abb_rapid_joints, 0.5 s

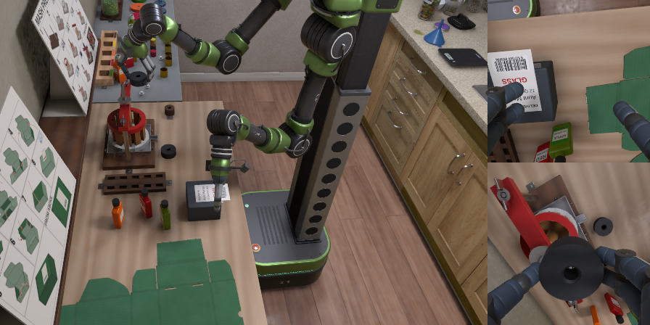R joints -26 41 92 -29 -102 -146, 644 -7 309, -1 0 -100, -93 37 1, 50, tips 0 -33 145, 12 34 147, -12 34 147. L joints 25 2 127 -32 -101 -139, 406 435 176, 0 0 -100, 18 98 0, 90, tips 0 54 146, 12 -53 147, -12 -52 146. Torso joints 687. Base. Camera 555 1306 1170, -17 -70 -69, -98 16 9
T_ROB_R: MoveAbsJ [-25.6,40.9,91.8,-28.5,-101.9,-146.3], vmax, fine, tool0;
T_ROB_R: g_MoveTo 49.6;
T_ROB_R: Set_thumb [0.0,-32.6,144.8];
T_ROB_R: Set_index [11.5,33.7,146.6];
T_ROB_R: Set_middle [-11.5,34.4,146.7];
T_ROB_L: MoveAbsJ [24.8,2.0,126.8,-32.3,-100.9,-139.3], vmax, fine, tool0;
T_ROB_L: g_MoveTo 89.6;
T_ROB_L: Set_thumb [0.0,54.2,145.6];
T_ROB_L: Set_index [11.5,-52.6,146.9];
T_ROB_L: Set_middle [-11.5,-52.5,146.5];
Set_torso [687.3];
Set_base [0.0,0.0,0.0];

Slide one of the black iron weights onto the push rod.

T_ROB_R: MoveAbsJ [-24.3,49.3,76.2,-31.4,-98.5,-138.0], vmax, fine, tool0;
T_ROB_R: g_MoveTo 35.1;
T_ROB_R: Set_thumb [0.0,-11.4,139.3];
T_ROB_R: Set_index [11.5,14.9,142.6];
T_ROB_R: Set_middle [-11.5,15.4,142.7];
T_ROB_L: MoveAbsJ [24.9,1.9,127.0,-32.3,-100.9,-139.3], vmax, fine, tool0;
T_ROB_L: g_MoveTo 90.3;
T_ROB_L: Set_thumb [0.0,54.5,145.5];
T_ROB_L: Set_index [11.5,-52.4,146.7];
T_ROB_L: Set_middle [-11.5,-53.5,146.2];
Set_base [0.0,-0.1,0.0];
